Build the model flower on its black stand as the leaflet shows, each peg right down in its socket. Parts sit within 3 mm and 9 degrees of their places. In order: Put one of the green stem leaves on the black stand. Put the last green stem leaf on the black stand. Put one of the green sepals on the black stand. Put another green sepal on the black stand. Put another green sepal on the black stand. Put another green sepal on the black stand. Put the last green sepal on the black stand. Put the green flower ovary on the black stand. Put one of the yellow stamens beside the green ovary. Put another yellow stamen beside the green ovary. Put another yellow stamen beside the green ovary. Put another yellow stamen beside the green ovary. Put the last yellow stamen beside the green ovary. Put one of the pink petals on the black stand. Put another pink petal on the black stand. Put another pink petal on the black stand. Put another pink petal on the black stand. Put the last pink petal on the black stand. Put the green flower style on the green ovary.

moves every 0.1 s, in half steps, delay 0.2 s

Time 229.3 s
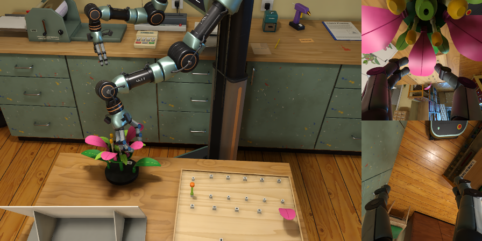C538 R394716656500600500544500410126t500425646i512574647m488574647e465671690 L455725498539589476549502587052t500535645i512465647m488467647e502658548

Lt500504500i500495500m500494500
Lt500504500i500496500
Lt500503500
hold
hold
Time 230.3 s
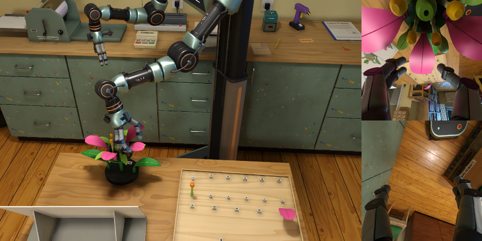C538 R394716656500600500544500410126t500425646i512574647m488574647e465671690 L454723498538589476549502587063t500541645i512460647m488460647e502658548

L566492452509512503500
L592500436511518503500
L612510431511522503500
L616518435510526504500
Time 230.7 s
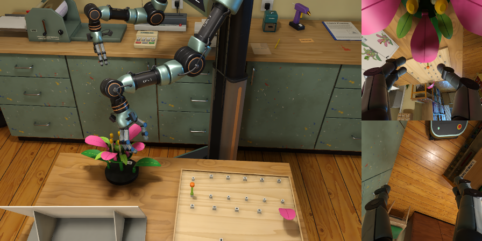C538 R394716656500600500544500410126t500425646i512574647m488574647e465671690 L463720492536591478555499584063t500541645i512460647m488460647e509662546

L618528442510528504500
L617536449510526504500
L618542453509526506500
L621544456509526506500
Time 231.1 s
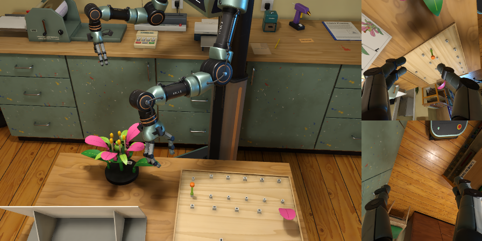C538 R394716656500600500544500410126t500425646i512574647m488574647e465671690 L487725478529593479570494571063t500541645i512460647m488460647e533667536

L621538456509526506500
L621530456506526506500
L622526454504528504500
L624524456504530504500
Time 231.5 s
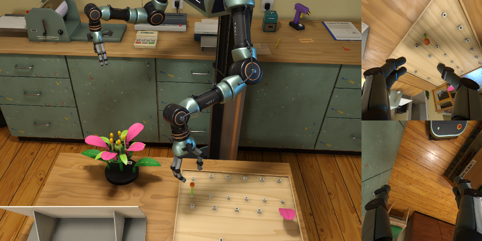C538 R394716656500600500544500410126t500425646i512574647m488574647e465671690 L512734469522595479582493556063t500541645i512460647m488460647e559663528

L621522459504530504500
L625522460503530506500
L627522461503528506500
L625520463502528507500
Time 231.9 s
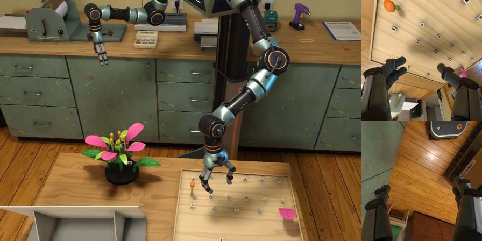C538 R394716656500600500544500410126t500425646i512574647m488574647e465671690 L541741458513597478594495534064t500541645i512460647m488460647e584646520

L625518466499530507500
L625516469494530506500
L621514473492528506500
L620512477489528503500
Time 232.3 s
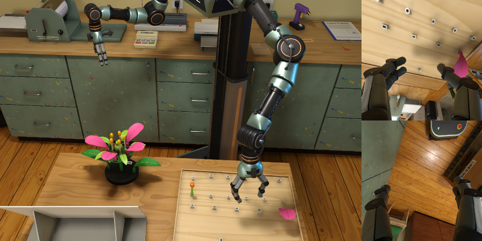C538 R394716656500600500544500410126t500425646i512574647m488574647e465671690 L564745451505597477599499516064t500541645i512460647m488460647e591638518

L607506482486524500500
L590504487486520500500
L565502493489516500500
L540502497491510497500
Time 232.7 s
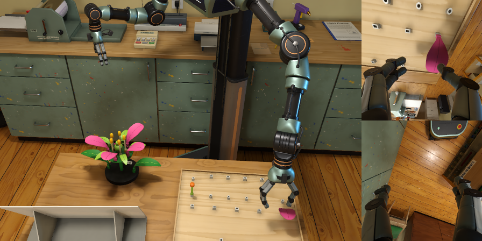C538 R394716656500600500544500410126t500425646i512574647m488574647e465671690 L588747446498595468600501498064t500541645i512460647m488460647e595635520

L520500500
hold
hold
hold
